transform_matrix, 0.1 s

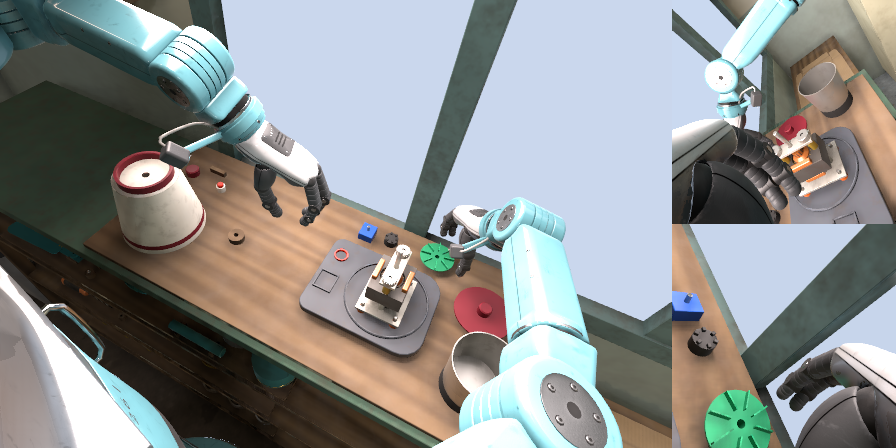R 676 -163 69, 1 1 -100, 74 67 1, 76, tips 15 1 124, 24 93 125, 7 93 125. L 436 30 232, 1 -1 -100, -52 86 -2, 26, tips 15 -26 124, 24 -68 125, 6 -67 125. Base. Camera 165 -236 657, 53 37 -76, 63 -78 7
right matrix: -0.672 0.740 0.006 0.676 0.740 0.672 0.007 -0.163 0.001 0.009 -1.000 0.069; gripper: 0.076; thumb: 0.015 0.001 0.124; index: 0.024 0.093 0.125; middle: 0.007 0.093 0.125
left matrix: -0.857 -0.515 0.013 0.436 -0.515 0.857 -0.014 0.030 -0.004 -0.019 -1.000 0.232; gripper: 0.026; thumb: 0.015 -0.026 0.124; index: 0.024 -0.068 0.125; middle: 0.006 -0.067 0.125
base: 0.000 0.000 0.000

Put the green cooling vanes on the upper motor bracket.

right matrix: -0.669 0.744 0.013 0.680 0.744 0.669 0.007 -0.160 -0.004 0.015 -1.000 0.064; gripper: 0.077; index: 0.024 0.092 0.126
left matrix: -0.760 -0.650 0.000 0.408 -0.650 0.760 0.001 0.060 -0.001 0.000 -1.000 0.236; gripper: 0.027; middle: 0.006 -0.068 0.125
